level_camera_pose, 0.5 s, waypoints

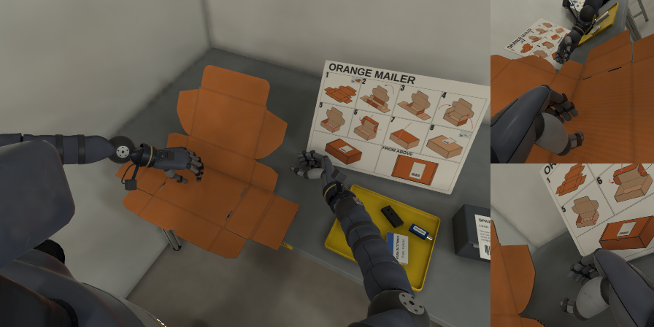R 101 757 608, -82 26 52, 53 0 85, 33, tips 14 23 124, 21 71 125, 4 71 125, -12 71 122, -27 73 109. L -218 774 578, 25 96 10, -96 26 -11, 26, tips 15 -26 124, 21 -67 126, 4 -67 125, -12 -68 122, -28 -70 109. Base. Camera 1675, -6 78 63, 100 7 0
R525689402418526552553500585033t500500500i500500500m500500500r500500500l500500500 L446694395525596510404526489026t500500500i500500500m500500500r500500500l500500500 B500500500

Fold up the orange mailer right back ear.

L445694398508600501402507518037t501506500i500495500m500495500r500495500l500494500
